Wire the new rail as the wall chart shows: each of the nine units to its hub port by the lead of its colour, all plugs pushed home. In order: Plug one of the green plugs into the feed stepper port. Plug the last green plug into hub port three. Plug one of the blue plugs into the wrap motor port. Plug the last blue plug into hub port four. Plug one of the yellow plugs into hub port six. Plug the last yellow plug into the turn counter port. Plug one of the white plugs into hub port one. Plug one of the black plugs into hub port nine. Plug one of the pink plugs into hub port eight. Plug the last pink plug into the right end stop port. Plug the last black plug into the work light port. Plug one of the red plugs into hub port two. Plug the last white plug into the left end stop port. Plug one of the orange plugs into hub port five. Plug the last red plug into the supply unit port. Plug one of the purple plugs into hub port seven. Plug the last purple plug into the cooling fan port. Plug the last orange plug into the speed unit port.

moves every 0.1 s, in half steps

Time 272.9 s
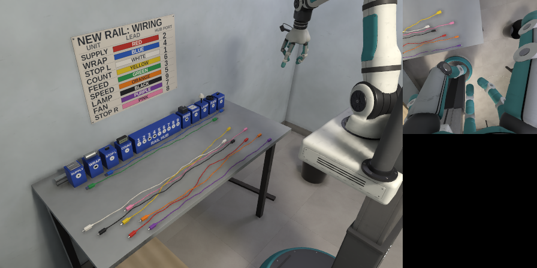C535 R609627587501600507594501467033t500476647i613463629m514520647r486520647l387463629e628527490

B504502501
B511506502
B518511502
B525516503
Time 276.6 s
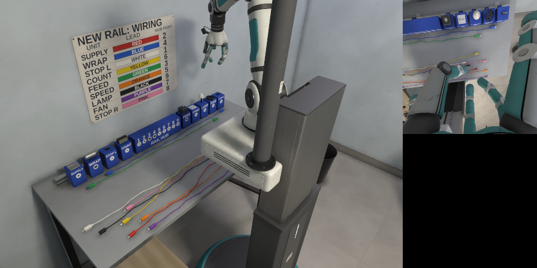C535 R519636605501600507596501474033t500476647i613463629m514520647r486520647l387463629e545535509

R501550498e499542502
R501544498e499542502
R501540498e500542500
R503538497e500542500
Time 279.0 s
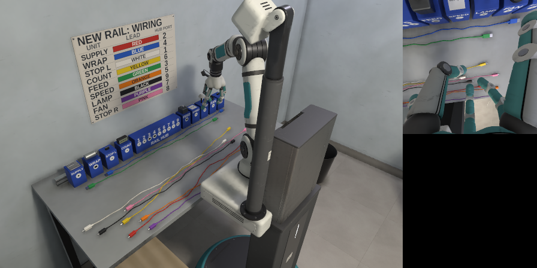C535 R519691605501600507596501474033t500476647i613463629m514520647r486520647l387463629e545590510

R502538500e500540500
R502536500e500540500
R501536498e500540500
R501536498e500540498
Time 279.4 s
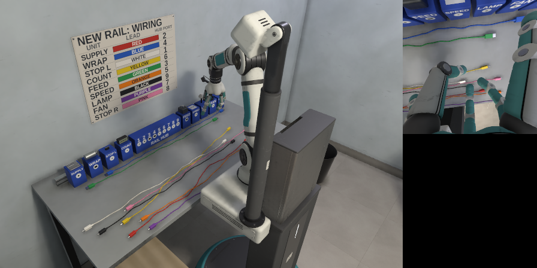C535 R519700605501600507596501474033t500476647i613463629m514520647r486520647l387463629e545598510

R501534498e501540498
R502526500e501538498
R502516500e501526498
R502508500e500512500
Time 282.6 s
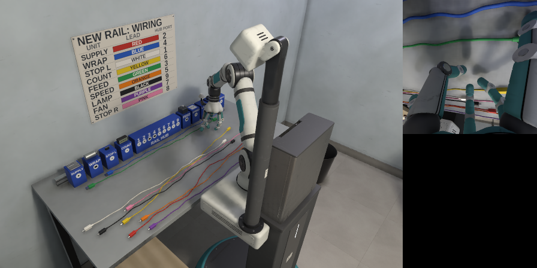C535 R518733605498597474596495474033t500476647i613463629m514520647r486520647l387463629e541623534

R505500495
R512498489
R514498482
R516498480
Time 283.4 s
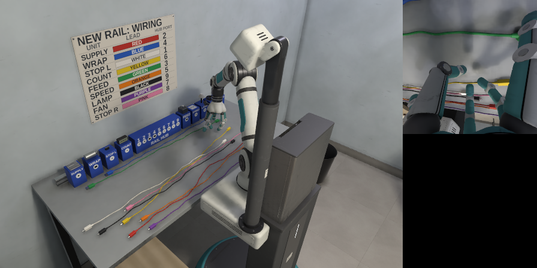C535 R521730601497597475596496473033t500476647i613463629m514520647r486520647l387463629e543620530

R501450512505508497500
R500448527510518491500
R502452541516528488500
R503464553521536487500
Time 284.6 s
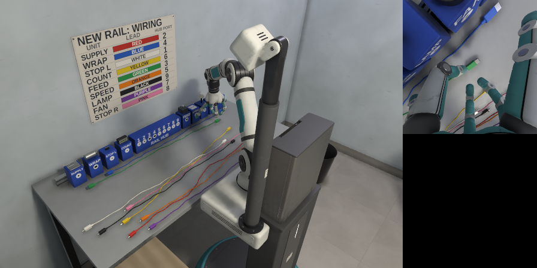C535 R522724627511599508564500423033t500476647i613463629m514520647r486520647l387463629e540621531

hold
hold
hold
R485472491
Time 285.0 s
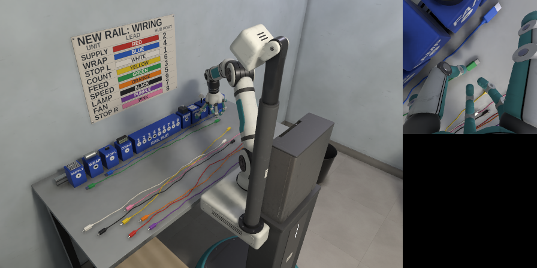C535 R522723626511599509564500423033t500476647i613463629m514520647r486520647l387463629e540621531

R472448486
R467448483
R472466486
R484482492
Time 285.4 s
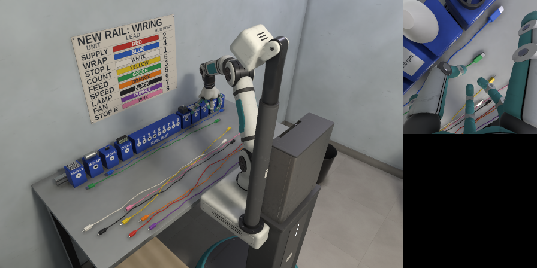C535 R515714624511599509565500424033t500476647i613463629m514520647r486520647l387463629e539618527

hold
R501498498
hold
R504500499t500503500m499499500r501499500
R518512506500498500500t500502499
R534528512500494500500t500505497i497501502m497496498r503496498l502501502
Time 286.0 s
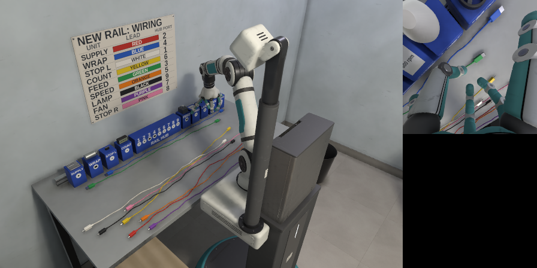C535 R516714624511599509565500424031t500477647i613463629m514519647r486519647l387463629e539618527

R538546513500494500500t500501500i499500500m498498500r502498500l501500500
R533560510500496500500t500502499i500500501m499498499r501498499l501500501
R523564509500496500500t500505498i499500502m498497498r502497498l504501503
R514558505t500499501i501499499m500500501r500500501l499500499
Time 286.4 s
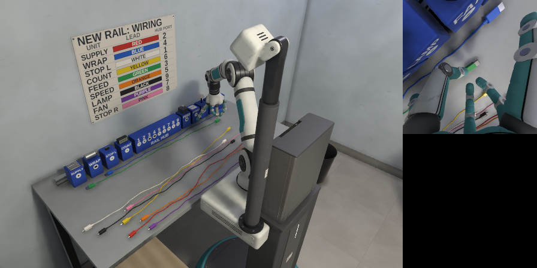C535 R524727627510599509568499427024t500481645i612464630m512516645r488516645l389464630e540622532

R506548501t500500501i500500501m500499500r501499500l499500500
R503536497t500502499i497501503m498497499r502497499l502501502
R501520498t500498501i501500499m500501501r499501501l499499499
R500510498t500499501m500501501r500500501
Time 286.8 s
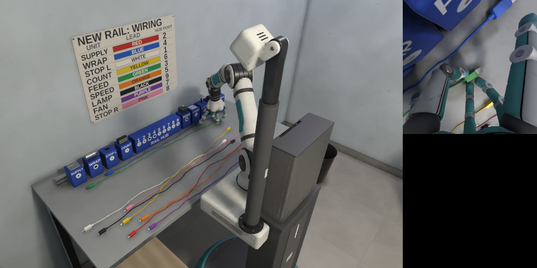C535 R525736627510599509568499427020t500482645i611464631m511515645r489515645l390464631e540625535

R500504498t500502501m499498501r501498501
R501504498t500504501m498497501
Rt500504500m497496500r502497501l499500499
R500504500t500505500m497496500r502497501
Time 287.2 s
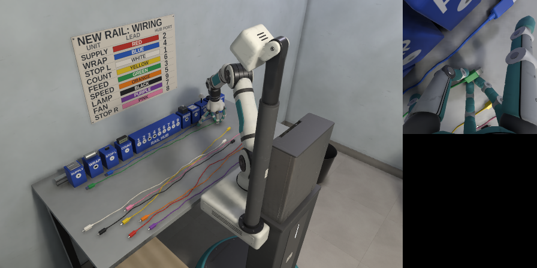C535 R524736627510599509568500427017t500484647i609465633m510514647r491513646l388463629e540625535

Rt500501500r502497501
R502506500t500502498m498498498r500499499
Rt500506496i502499498m497495496r501497497l503501503
Rt500510494i499500501m495493495r503495496l505502505
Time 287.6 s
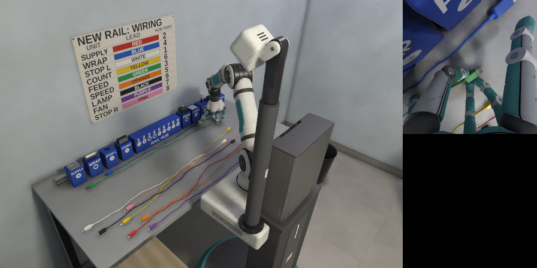C535 R524736627510599509568500427014t500484646i609465633m508512646r492512646l388463629e540625535

R502498500t500510495i496501503m496493496r503494497l506502505
R501488498i495502504l506502505
R501474498i495502504l506502505
R501462498i494502504l506502505
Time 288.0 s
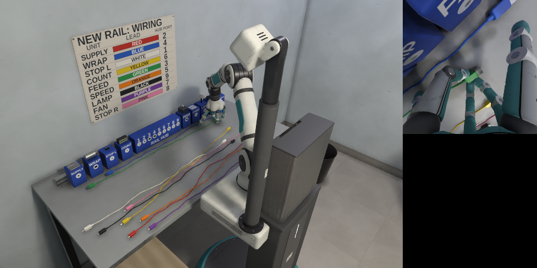C535 R524734627510599509568499427013t500485646i604466637m508512646r492512645l395466635e540624534

R501458498t500506497i494502504m498495498r501496498l506502504
R501460498l506502504
R500474500i495502503l507502504
Rt500506497l507502504
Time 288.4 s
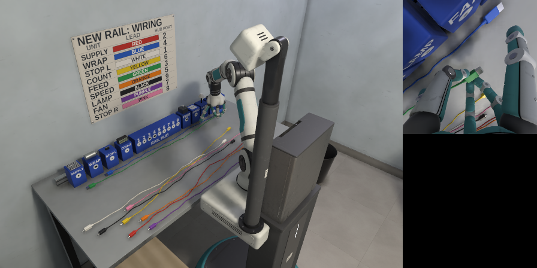C535 R524727627510599509568500427013t500485646i597468641m508512647r492512646l402468641e541621532

hold
Ri497501502r501495498l505502503
R501494498500498500500
R500478492500492500500
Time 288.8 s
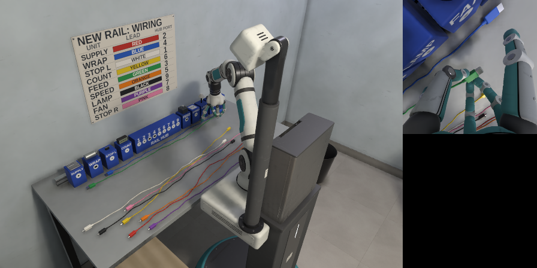C535 R524727627510599509568499427013t500485646i594470643m508512647r492512646l408470644e541621532

R496460484500484502500
R491456473501472506500
R488460466502460508500i501500499m499494497l501500500
R484468461502450508500t500508496m498493497r502494497
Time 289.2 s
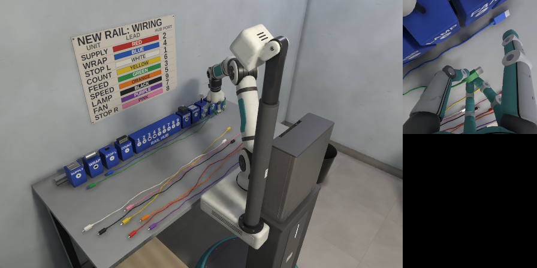C535 R523719623506599511579502439013t500485646i593470644m508512647r492512646l409471645e543615524

R481472455504442507500i500500499m498493496
R480476453506440507500t500509495i498500501m497493496r503493496l501500500
R480480453508438506500i497501501
R478484454510438508500i496501502
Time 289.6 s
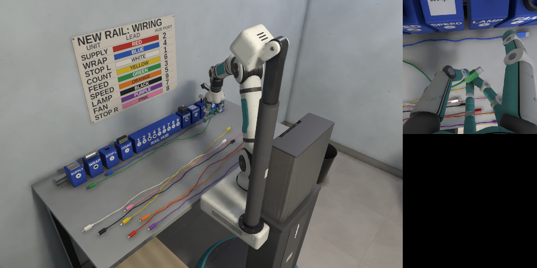C535 R518713614495599515598508479013t500485646i592470644m508511646r492511645l411471645e545608513

R476488454512438507500r502494497
R475492457514438505500
R474496459515438504500
R470500462517438504500
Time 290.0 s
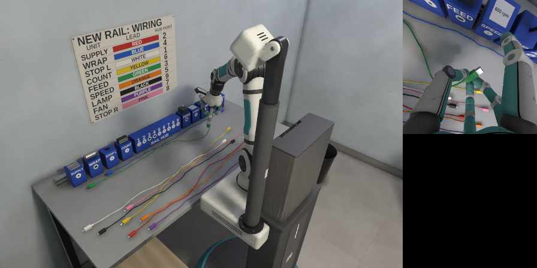C535 R511712603481596520594511533013t500485646i589471645m508511646r492511645l411471645e547604504

R465504467519440504500
R461512477521444503500
R459522485521448501500
R455532501518458500500
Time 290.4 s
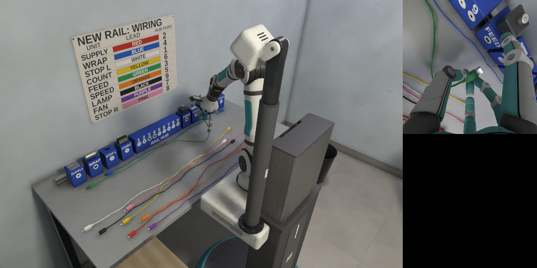C535 R502714598470592525571504571013t500485646i589471646m508511646r492511645l411471645e547603500

R452540516513468501500
R461538524509482502500
R472530521504492501500
R486512512m499493497r502493497
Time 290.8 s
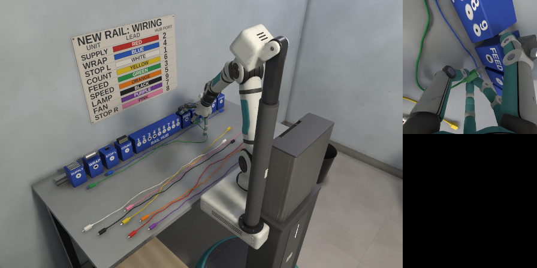C535 R493723603466590526558499581013t500485646i589471646m508511646r492511645l411471645e543606509

R499502502t500508495m499494497r501494497
Rt500507497m500495498r500495498
hold
hold
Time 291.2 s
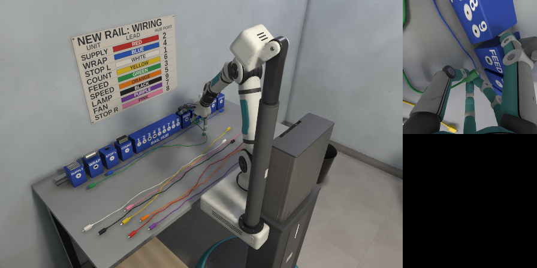C535 R493723603466590526558499581013t500484647i589471646m508511646r492511645l411471645e543607509

R494500508t500506497m500496499r500496499
R487502515500500502500t500505497i503499499m501497499r499497499l497499499
R489504513t500504497i505498497m502498499r499498499l495498498
R492506508t500503498i507498496m501498499r499498499l493498496
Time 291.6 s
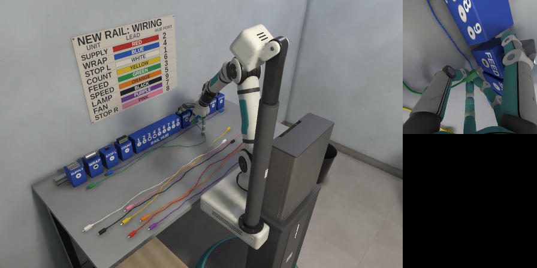C535 R491724606465590526558499581014t500484647i591470645m509512647r492512646l408470644e542608512

R495508505i508498495l493498496
R497512505i507498496m501498500l493498496
R499508502i505498497
Ri504499498m501499500r499499500l496499498
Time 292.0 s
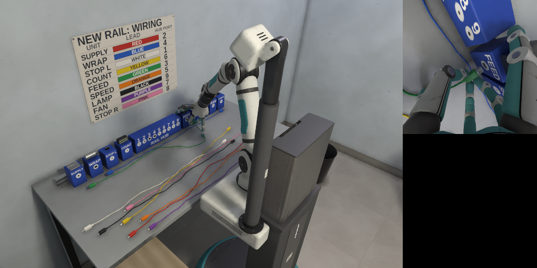C535 R490726607465590526558499581015t500484646i599468639m509512647r491512646l401468640e541609514

Ri503499498l497499498
Rl497499498
R502498500500502500500t500503499i502499498
R499500502m498498499r500499500l498499498
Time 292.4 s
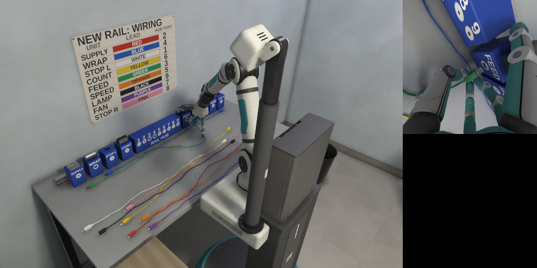C535 R490726607465590526558499581015t500484646i602467638m509512647r491512646l398467638e541609514

R494502508t500502499i502499499
R490500511i502500499l498500499
R492496508
R495494503500502502500
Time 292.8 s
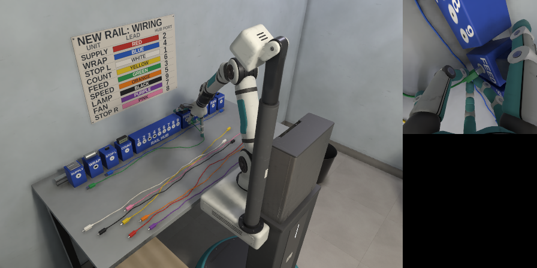C535 R488726609465590526559499581015t500484647i605466636m508512647r491512646l394466636e540610515

R498492499t500503499l498499498
R499490496500504500500
R500490498
R498490499500502500500l500500499
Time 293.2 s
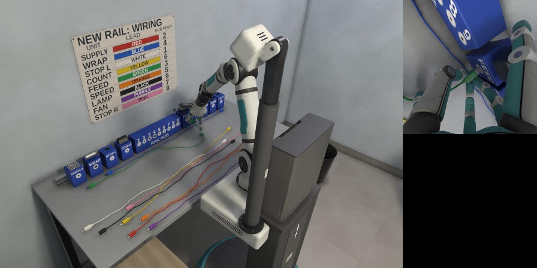C535 R487725609466590527561499579015t500484647i605466636m508513647r491512646l393465634e540610514

R498490499500504500500l502500501
hold
hold
hold
hold
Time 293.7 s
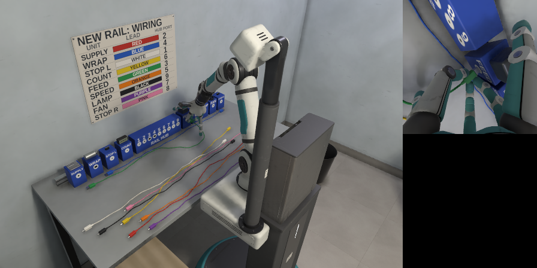C535 R487724609466590527562499578015t500484647i605466636m508513647r491512646l395465635e540609514

Rt500507496m498494496r503496497
R502502500t500514492i498500501m494488493r507490494l502501502
R500502502t500521486i495501503m490483488r511485489l505502504
R497500505i494502504l506502504
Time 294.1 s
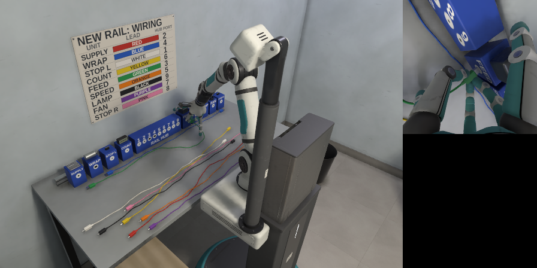C535 R487724609466590527562499578011t500486646i602467638m506511645r493511645l398466638e539610514

R493498506t500521487i494502504l506502504
R492498508t500523484i493502504m490482487r511484487l506502504
R492498510t500525482i493502504m489480485r512482485l507502504
R492498510t500528479i493502504m488478483r514480483l507502504
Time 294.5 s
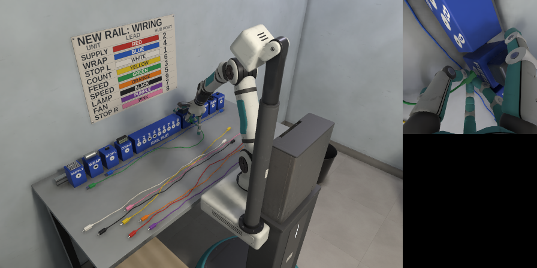C535 R485725610466590527562500579010t500486645i594469643m505511645r492511645l405469642e539610515

R488498511i495502503m488479483l505502503
R487498514502500501500l504502502
R487498515i498501501m490479484
R486498518m489479483
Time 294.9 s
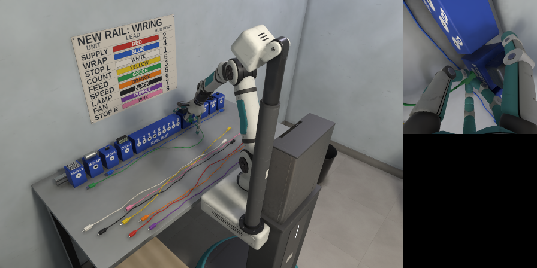C535 R485724610466590527562500579010t500486646i590470645m502511644r491510645l410471645e538611516

R486498518
hold
R487500515
hold
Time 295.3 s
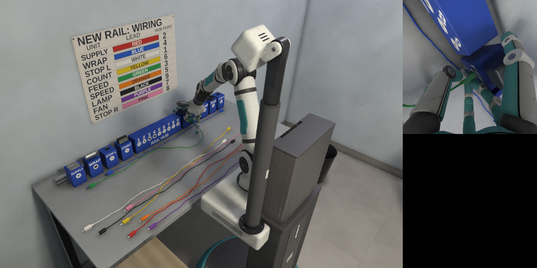C535 R484724611466590528562500578010t500486646i590471645m500511644r490509645l411471645e538611516

hold
hold
R499502502500500500500
hold
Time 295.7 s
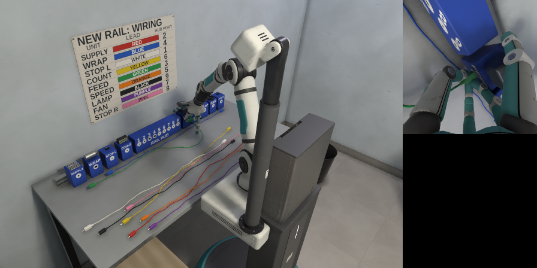C535 R484724610466590528563500578010t500486645i590471645m501511644r490510645l411471645e538611516

hold
hold
R500500500500500500500
hold
hold
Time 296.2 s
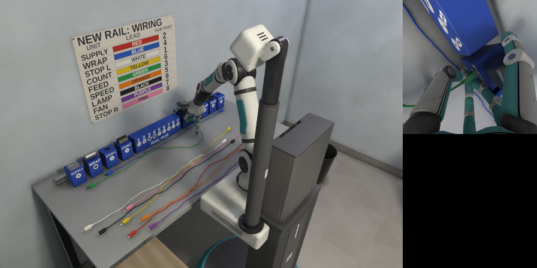C535 R484724610466590528563500578010t500486645i590471645m502511644r491510645l411471645e538611515

Rm492479483r515481483
R502498500500500500500i499500500m491479483r514481483
Rm493479483r512481483
Rm491479483r513481484
Rr512481484
R500498500t500523484m494483487r509484488
R496498507500498500500t500509495m500493496r502494496
R491498515t500499500m504500500r497500500
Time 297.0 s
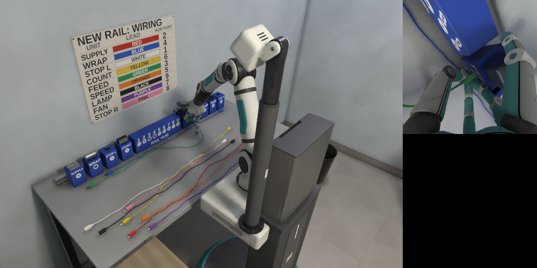C535 R484724611465590528562500578011t500485646i589471645m501511643r489510645l411471645e538611516

R492498516501498498500m505501500r497501500
Rt500500499r498501500
Rt500501499m508503502
Rt500501499
Rm510505505r502500500
Rm511506506r503500500
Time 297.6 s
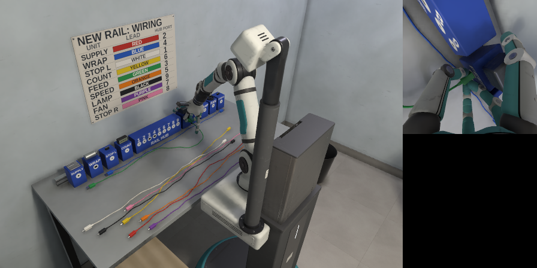C535 R484724611466590529563499578016t500482646i589471645m496510640r484511645l411471645e538611516

R496494507t500502499m512506506
R498488507m514508506r503500499
R501476504t500500498m515509506r503501499
R503464497t500501498m515508506r504500499
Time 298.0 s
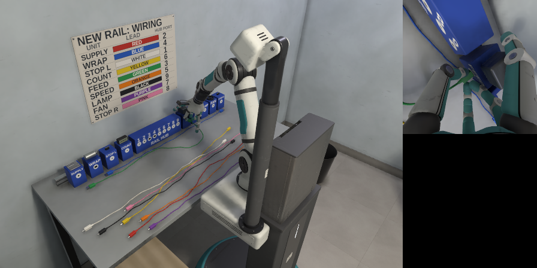C535 R484722611466590528563499578018t500483645i589471645m499514642r485512645l411471645e538610515

R501460479498498499500t500497499i505499498m518512506r502503500l496499498
R495462456495500497500t500494502i512496493m523512506r500506501l487496493
R487470429495502495500t500494502i513496492m517508503r499507501l487496492
R480476408492502494500i513496492m504500500l487496491
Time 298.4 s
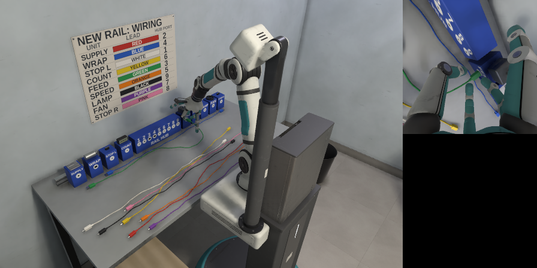C535 R482715599469591526563500577036t500477646i600467639m522525648r486517646l399468639e540606506

R468482393489504490500t500498501i510497493m495496499l488496491
R457488385487506489500i509497493m492495498
R450492380487506489500t500499500i507498494l494498495
R448494379487504489500
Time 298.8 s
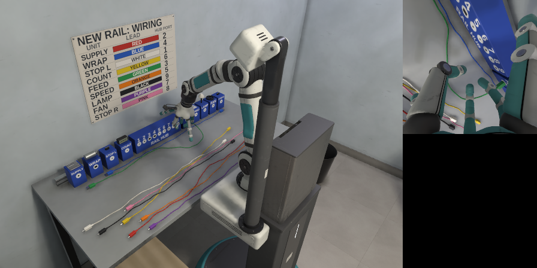C535 R472713574477595519567501575033t500476647i611464631m515520647r486519646l389464631e541602494

R444496380487506489500l499499499
R439498383485506489500l498499497
R435500384485506489500
R431500387487506489500
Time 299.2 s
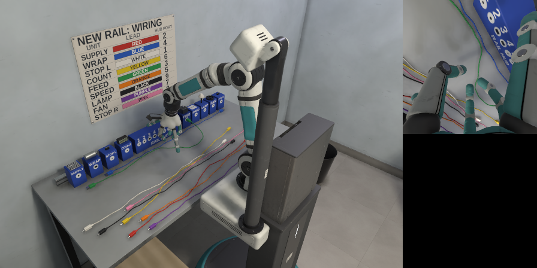C535 R459712547487599511570501571033t500475646i613463629m514520646r486519646l390464632e539601488

R428502390487506489500l498499498
R426504390487506489500l498499498
R422506393485506489500
R419508396485506489500l496499496
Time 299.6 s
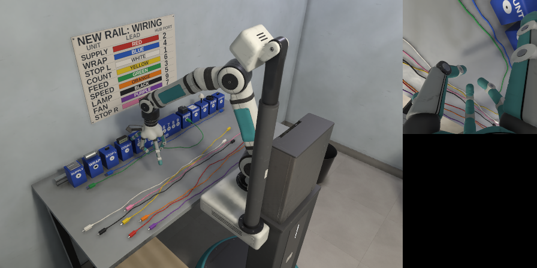C535 R442714523497600503574501567033t500475646i613463629m514520646r486519646l391464632e530603486

R415508397487508489500
R414510400487508489500
R412512402487506489500
R411514406487506489500
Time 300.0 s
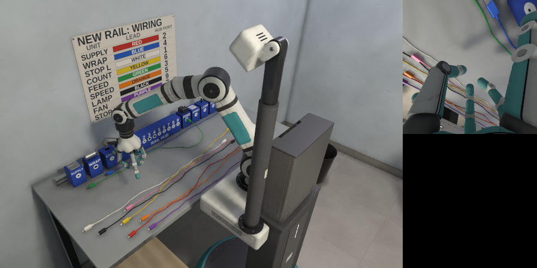C535 R425716504505600495577499564033t500475646i613463629m514520646r486519646l390464632e512611485

R413516414487506489500
R416518424489506488500
R427520438492504492500
R441522451492504494500
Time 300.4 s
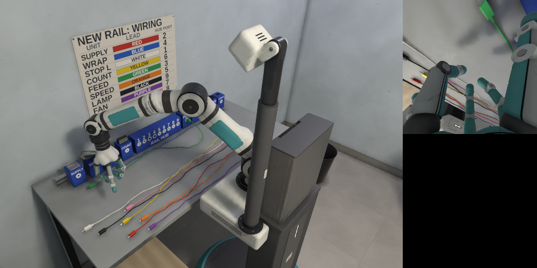C535 R406721485515598487580496560033t500475646i613463629m514520646r486519646l390464632e494624482

R459522469
R475524481496502499500
R489514490
hold
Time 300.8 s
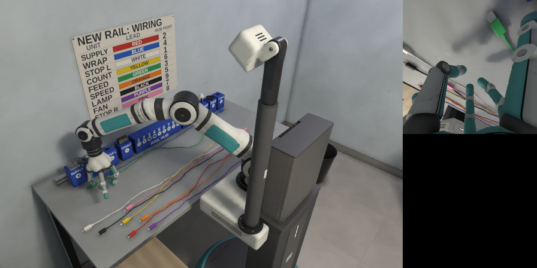C535 R400725481516597485580496559033t500475646i613463629m514520646r486519646l390464632e487632481

R502498500500500500500
hold
R502498501
hold
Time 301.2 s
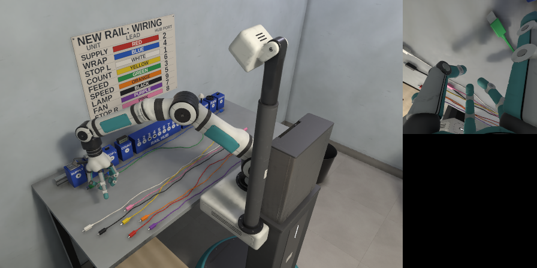C535 R400725481517597485580496559033t500475646i613463629m514520646r486519646l390464632e487632481

hold
R504496501
hold
hold
R502498501
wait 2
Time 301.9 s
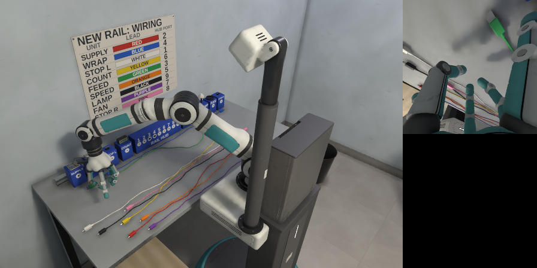C535 R400725481517597485580496559033t500475646i613463629m514520646r486519646l390464632e487632481

R509502504500492500500
R515510509500484500500
R515516513500482502500
R515520513500480502500
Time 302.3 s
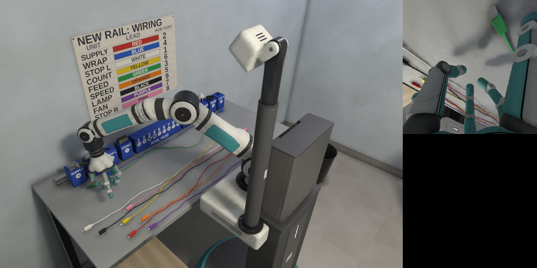C535 R402727483518597486575496566033t500475646i613463629m514520646r486519646l390464632e487631482

R515526509500482500500
R510528506500488500500
R505522503
R504512501
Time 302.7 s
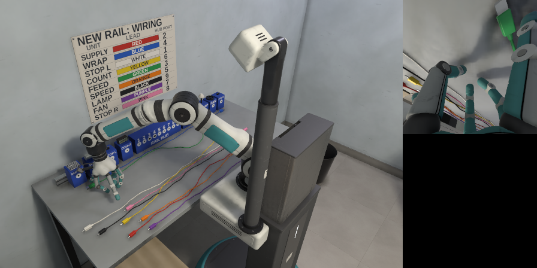C535 R404733485519597488568496573033t500475646i613463629m514520646r486519646l390464632e486632482

R506504499
R507500496
R514498488
R522498482
